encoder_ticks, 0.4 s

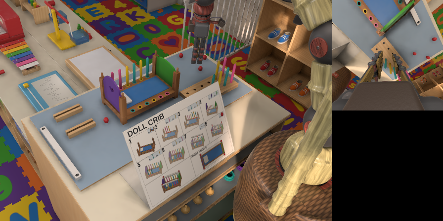R joints 4 22 25 82 0 50 -63, 658 -44 219, 1 0 -100, 85 -52 1, 30. Torso joints 231. Base. Camera -225 736 1037, 58 -42 -70, -55 -84 5
2095,2298,2335,2986,2048,2613,1333,30,231,0,0,2048

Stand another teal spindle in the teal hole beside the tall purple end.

2130,2273,2358,3026,2052,2575,1108,30,231,0,0,2048
